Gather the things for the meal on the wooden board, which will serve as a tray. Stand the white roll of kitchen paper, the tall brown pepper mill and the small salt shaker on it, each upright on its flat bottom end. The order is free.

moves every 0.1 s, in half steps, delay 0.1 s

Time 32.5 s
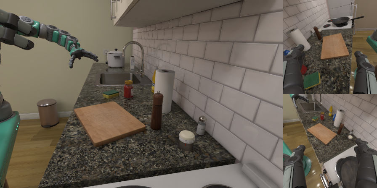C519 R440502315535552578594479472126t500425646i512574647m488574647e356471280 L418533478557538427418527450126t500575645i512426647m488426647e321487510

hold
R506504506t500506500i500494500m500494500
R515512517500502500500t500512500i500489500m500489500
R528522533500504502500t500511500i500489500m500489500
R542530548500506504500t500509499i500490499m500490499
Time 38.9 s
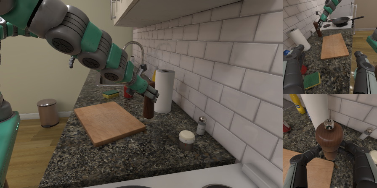C519 R507555406549563560578499437036t500473645i512527646m488527647e431477335 L418533478557538427418527450126t500575645i512426647m488426647e321487510

R409504474500484502500
R425516476500486502500
R441524483500490502500
R467524488
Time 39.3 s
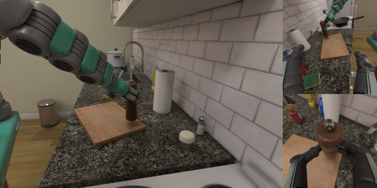C519 R489557401543563565584500445036t500473645i512527646m488527647e420477324 L418533478557538427418527450126t500575645i512426647m488426647e321487510

R484522493
R494516498500498500500
R498506500500498500500
hold
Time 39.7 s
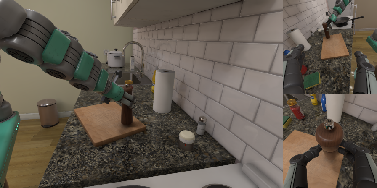C519 R486561400542563566584500446036t500473645i512527646m488527647e419480319 L418533478557538427418527450126t500575645i512426647m488426647e321487510

hold
R500502500
R500506500
R500510500
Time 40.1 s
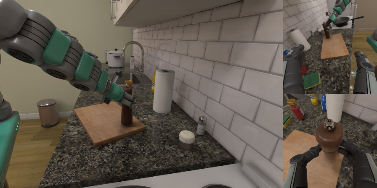C519 R486561400542563566585500447036t500473645i512527646m488527647e419480319 L418533478557538427418527450126t500575645i512426647m488426647e321487510

R500510500
R500510500
R500510500
R500500500
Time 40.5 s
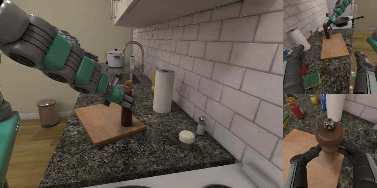C519 R486563400542563566585500447036t500473645i512526646m488527646e420482319 L418533478557538427418527450126t500575645i512426647m488426647e321487510

hold
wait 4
Rt500515495i500488497m500486496
Rt500506499i500495499m500494499
Rt500499500i500501500m500501500
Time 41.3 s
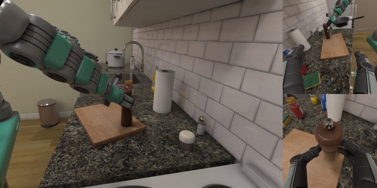C519 R486563400542563566585500447036t500473645i512526646m488527646e420482319 L418533478557538427418527450126t500575645i512426647m488426647e321487510

Rt500499500
Rt500499500i500502500m500502500
Rt500499500i500502500m500502500
Rt500496500i500505500m500505500
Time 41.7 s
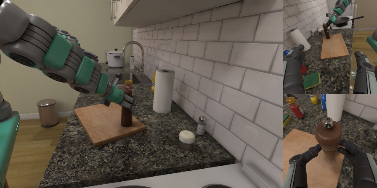C519 R486563400542563566585500447041t500471645i512529646m488529647e420482319 L418533478557538427418527450126t500575645i512426647m488426647e321487510

Rt500488500i500510500m500509500
Rt500490500
Rm500506500
hold
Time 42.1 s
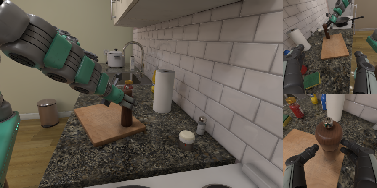C519 R486563400542563566585500447059t500461645i512537646m488537647e420482319 L418533478557538427418527450126t500575645i512426647m488426647e321487510

hold
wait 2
R494490490t500498500i500502500m500502500
R489480477
R484484457500502500500
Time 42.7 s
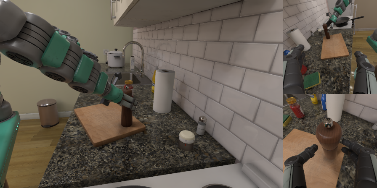C519 R485561398542563566584500447063t500459645i512539646m488539647e419481318 L418533478557538427418527450126t500575645i512426647m488426647e321487510

R483498441500504502500
R497506434500504502500
R519510435500504502500
R551508444498508502500
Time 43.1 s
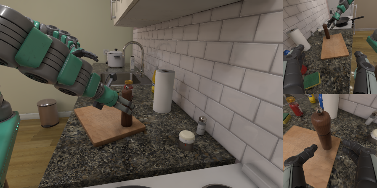C519 R484561386543563565583500444064t500458645i512540646m488540647e412480311 L418533478557538427418527450126t500575645i512426647m488426647e321487510

R574504453498510500500
R591500470498512500500
R601494483498518502500
R608492495498522500500
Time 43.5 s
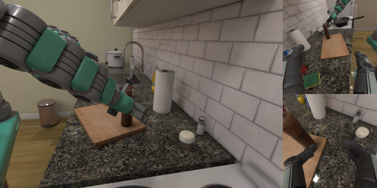C519 R501561377547564560578500438065t500458645i512540646m488540647e420481309 L418533478557538427418527450126t500575645i512426647m488426647e321487510

R608492505500524498500
R608494513500526500500
R607498519498526500500
R603502527498526498500
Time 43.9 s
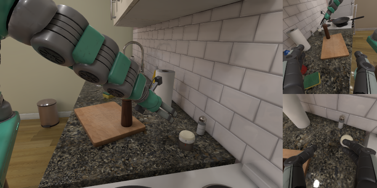C519 R524560377556565551567501425065t500458645i512540646m488540647e434480320 L418533478557538427418527450126t500575645i512426647m488426647e321487510

R601508531500524498500
R584516534500520498500
R569520531498516498500
R545522524500510498500
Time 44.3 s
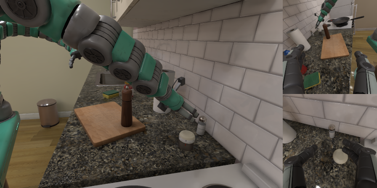C519 R544562383563566542555501416065t500458645i512540646m488540647e448482337 L418533478557538427418527450126t500575645i512426647m488426647e321487510

R527516517500506498500
R514508509
R504504504
hold
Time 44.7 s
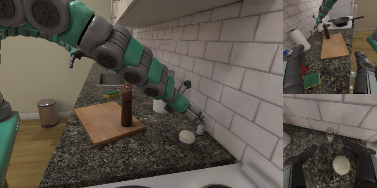C519 R550565386565566539552500414065t500458645i512540646m488540647e454485343 L418533478557538427418527450126t500575645i512426647m488426647e321487510

hold
R510510506t500503500i500497500m500497500
R521520513t500502500i500498500m500498500
R535532520t500508499i500494499m500494499
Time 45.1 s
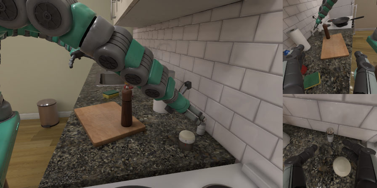C519 R551567387565566539552500414063t500459645i512539646m488539647e454486344 L418533478557538427418527450126t500575645i512426647m488426647e321487510

R545540524t500504500i500497500m500496500
R547544526t500507500i500495500m500494500
R545542524t500500501i500499501m500499501
R539532520500502498500
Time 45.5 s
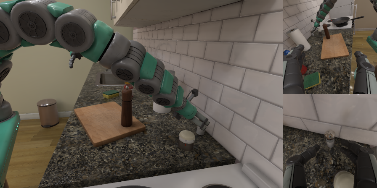C519 R560576392564566539552500415051t500466645i512535646m488534646e463494349 L418533478557538427418527450126t500575645i512426647m488426647e321487510

R531528515
R521520513m500501500
R516510509
R508504504
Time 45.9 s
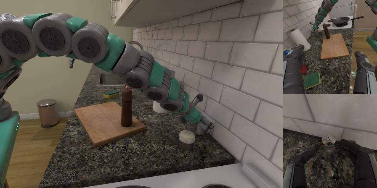C519 R566581395565566539551500414053t500464646i512535647m488535647e469501353 L418533478557538427418527450126t500575645i512426647m488426647e321487510

R502502500
hold
hold
Rt500503500i500497500m500497500
Rt500509500i500491500m500491500
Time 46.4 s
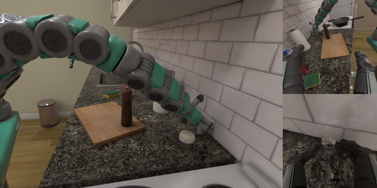C519 R567581395565565539551500414054t500464646i512535647m488535647e470502354 L418533478557538427418527450126t500575645i512426647m488426647e321487510

Rt500513500i500488500m500488500
Rt500513500i500487500m500487500
Rt500512500i500487500m500487500
Rt500503499i500498499m500498499
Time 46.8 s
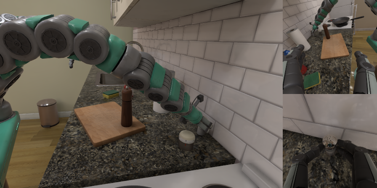C519 R567581395565565539551500414031t500476646i512523647m488524647e470502354 L418533478557538427418527450126t500575645i512426647m488426647e321487510

Rt500507497i500496498m500495498
Rt500513494i500493496m500492496
Rt500514495i500491497m500490497
Rt500514495i500490497m500488497
hold
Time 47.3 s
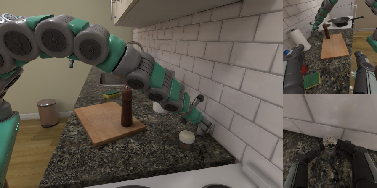C519 R567581395565565539551500414028t500478645i512523646m488524647e470502354 L418533478557538427418527450126t500575645i512426647m488426647e321487510

hold
R494484504
R488466509
R473448525500504500500
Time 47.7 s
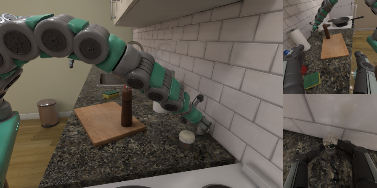C519 R566580396565565539551500414028t500478645i512523646m488524647e470501354 L418533478557538427418527450126t500575645i512426647m488426647e321487510

R456438542
R441440555500504500500
R431450561500506500500
R423454566500508500500
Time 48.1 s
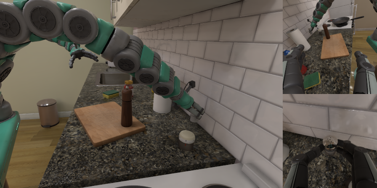C519 R558568404566565537549500413028t500478645i512523646m488524647e460490362 L418533478557538427418527450126t500575645i512426647m488426647e321487510

R419464566500508502500
R415470562500506502500
R415476560500506500500
R411480560500506500500
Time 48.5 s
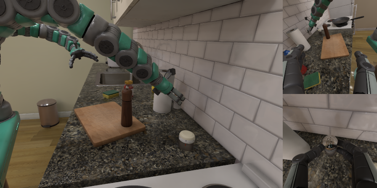C519 R540560417568565533544500410028t500478645i512523646m488524647e442481377 L418533478557538427418527450126t500575645i512426647m488426647e321487510

R407488556500506502500
R405492554500506502500
R401496551500504502500
R400504549500504502500
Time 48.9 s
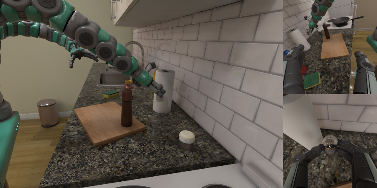C519 R521557429570564530539500408028t500478645i512523646m488524647e421477391 L418533478557538427418527450126t500575645i512426647m488426647e321487510

R400508547500504502500
R398512541
R398518537500502502500
R396522537
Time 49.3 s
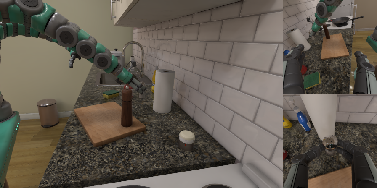C519 R499558438571565528537500407028t500478645i512523646m488524647e399478402 L418533478557538427418527450126t500575645i512426647m488426647e321487510

R396528531
R399532529
R403538525
R417544516498500502500
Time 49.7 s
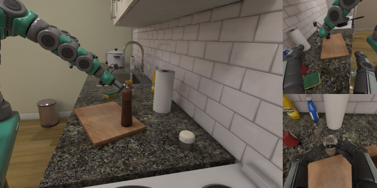C519 R477563445571564528536501407028t500478645i512523646m488524647e378483408 L418533478557538427418527450126t500575645i512426647m488426647e321487510

R433542513
R456538508
R478530503
R492516502
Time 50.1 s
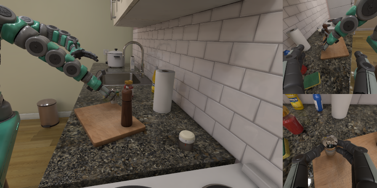C519 R463572447571565527536500407028t500478645i512523646m488524647e366488411 L418533478557538427418527450126t500575645i512426647m488426647e321487510

hold
hold
R500498500
hold
hold
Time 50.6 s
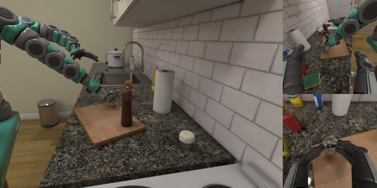C519 R462574447571565527536500407028t500478645i512523646m488524647e367489411 L418533478557538427418527450126t500575645i512426647m488426647e321487510

R500502500
R500506500
R500510502
R500510502
R500510500
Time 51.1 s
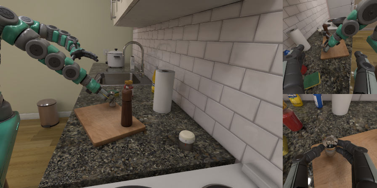C519 R462575448571565527536500407028t500478645i512523646m488524647e368489411 L418533478557538427418527450126t500575645i512426647m488426647e321487510

R498512498
R500498500
R500498500
hold
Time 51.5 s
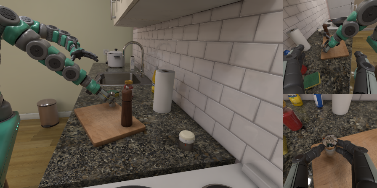C519 R462576448571565527536500407028t500478645i512523646m488524647e368489412 L418533478557538427418527450126t500575645i512426647m488426647e321487510

hold
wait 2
Rt500510497i500493498m500491497
Rt500503499i500497499m500497499
Rt500499500i500501500m500501500
